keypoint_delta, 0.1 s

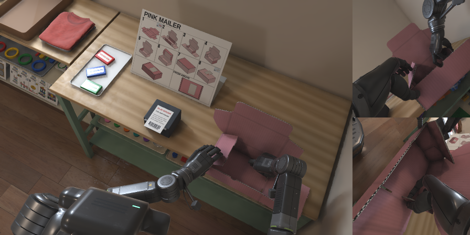R 361 1161 483, 35 93 8, -78 24 58, 24, tips 10 29 124, 19 41 116, 6 95 121, -10 39 103, -28 74 109. L 151 1094 504, 48 73 48, -57 68 -47, 62, tips 15 -8 124, 20 -86 126, 4 -84 125, -12 -80 121, -27 -83 109. Base. Camera 1924, 1 84 54, 100 -1 0

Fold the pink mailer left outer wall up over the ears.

R504515497483505503506498485t502515496i501496497m504512501r500497499l501499501 L509501511487506485498524475t500497500i501502500m500500500r500500500l500500500
